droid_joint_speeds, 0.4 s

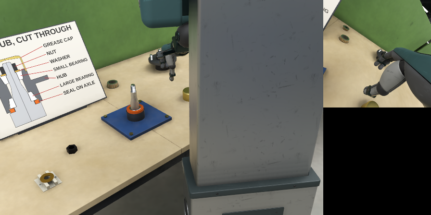R joints -13 82 117 -69 1, 463 112 106, 22 6 -97, 95 21 23, 63, tips 15 8 125, 24 85 125, 6 86 125. Torso joints 936. Base. Camera -648 213 599, 86 -5 -50, -9 -99 -5

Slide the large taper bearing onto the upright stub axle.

[-0.33, -0.03, -0.62, 0.88, -0.03, 0.34, 0.000, 0.000, 0.000, 0.000, 0.000, 0.000, 0.000, 0.000, 0.000, 0.000, 0.000, 0.000, 0.000]
